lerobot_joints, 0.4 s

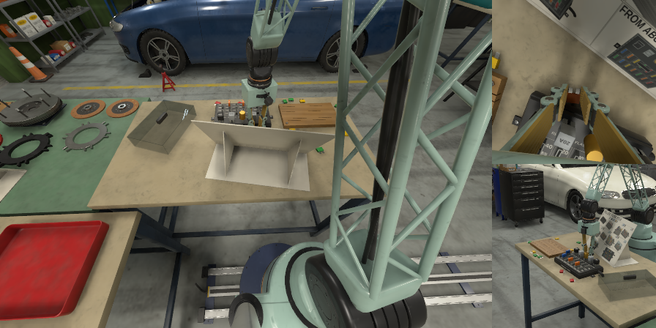R joints -12 29 120 0 31 -5, 649 130 25, 0 0 -100, -29 96 0, 28. Torso joints 24. Camera 52 207 583, 58 -3 -82, -4 -100 0
{"j1.pos": -11.9, "j2.pos": 28.5, "j3.pos": 120.2, "j4.pos": -0.1, "j5.pos": 31.3, "j6.pos": -4.8, "grip.pos": 16, "t1.pos": 24.1}

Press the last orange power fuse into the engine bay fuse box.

{"j1.pos": -12.1, "j2.pos": 27.7, "j3.pos": 121.2, "j4.pos": -0.2, "j5.pos": 30.9, "j6.pos": -11.1, "grip.pos": 12, "t1.pos": 24.1}
